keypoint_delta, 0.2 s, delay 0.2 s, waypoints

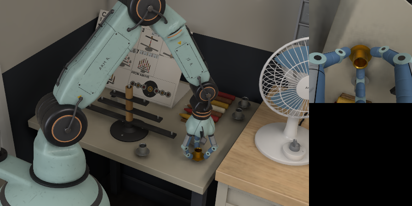R 168 1007 1239, 1 100 0, -87 0 49, 43, tips 0 -29 147, 25 15 147, -26 15 147. Base. Camera 1039, 1 55 83, 100 -2 0

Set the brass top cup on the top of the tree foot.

R501500500492500504509500495t500506500i496497500m504498500
